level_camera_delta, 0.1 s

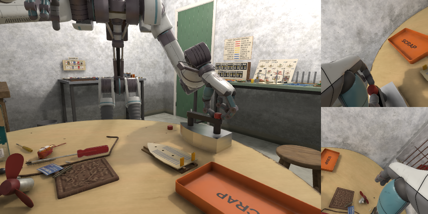R -311 -131 562, 0 100 0, 25 0 -97, 119, tips 21 -14 152, 30 130 154, 6 130 155. L 209 179 653, 1 100 1, -69 0 73, 13, tips 23 -35 133, 26 -81 135, 9 -55 79. Base. Camera 291, 0 21 98, 100 0 0

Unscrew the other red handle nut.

R501499501500500500500 L502499500499557501507t500505501i499496499m500500500
